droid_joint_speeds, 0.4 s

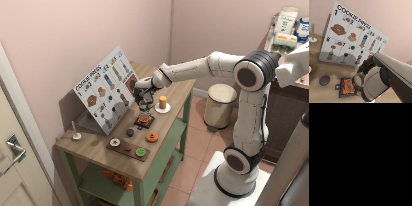R joints 14 2 124 -22 21 17, 587 -127 122, 0 0 -100, 92 -38 0, 39, tips 21 37 176, 34 98 178, 9 97 177, -14 61 79, -31 59 72. Torso joints 511. Base. Camera 28 691 1057, 38 -62 -68, -85 -52 0

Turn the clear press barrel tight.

[-0.18, 0.04, -0.04, -0.98, 0.38, 1.32, 0.82, 0.000, 0.000, 0.000, 0.000, 0.000, 0.000, 0.000, 0.000, 0.000, 0.000, 0.000, 0.000, 0.000, 0.000, 0.000, 0.000, 0.000, 0.000, 0.000]
